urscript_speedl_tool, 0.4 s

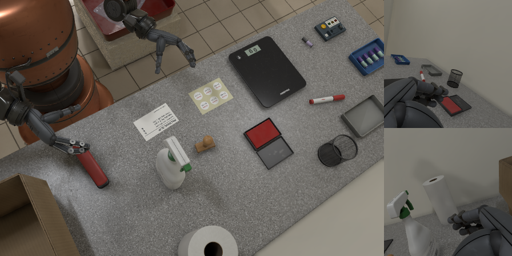R -162 728 267, 88 36 30, 29 6 -95, 81, tips 13 -10 103, 18 89 104, 3 90 105, -11 90 102. L 58 752 463, 27 38 -89, -96 7 -27, 81, tips 13 10 103, 18 -89 104, 3 -89 105, -11 -90 102. Camera 965, 13 93 35, 99 -14 0

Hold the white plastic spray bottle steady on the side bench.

speedl(in_tool([0.071, 0.095, 0.093, 0.04, 0.49, -0.12]), a=5) # right
rq_move(0) # right
set_thumb([0.000, 0.000, 0.000]) # right
set_index([0.000, 0.000, 0.000]) # right
set_middle([0.000, 0.000, 0.000]) # right
set_ring([0.000, 0.000, 0.000]) # right
speedl(in_tool([0.054, 0.132, 0.165, 0.05, 0.40, -0.12]), a=5) # left
rq_move(0) # left
set_thumb([0.000, 0.000, 0.000]) # left
set_index([0.000, 0.000, 0.000]) # left
set_middle([0.000, 0.000, 0.000]) # left
set_ring([0.000, 0.000, 0.000]) # left
